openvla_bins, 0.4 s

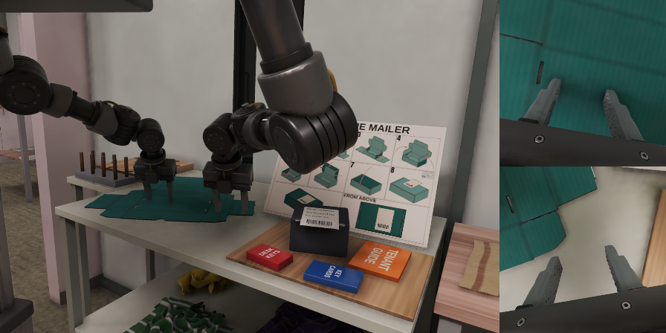R -46 101 902, 4 83 56, 98 7 -17, 56. L -270 87 1092, 0 82 57, 100 4 -5, 55. Base. Camera 350, 3 -98 -22

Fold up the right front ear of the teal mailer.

128 128 128 128 128 128 129 126 134 127 127 131 129 128 128 128 128
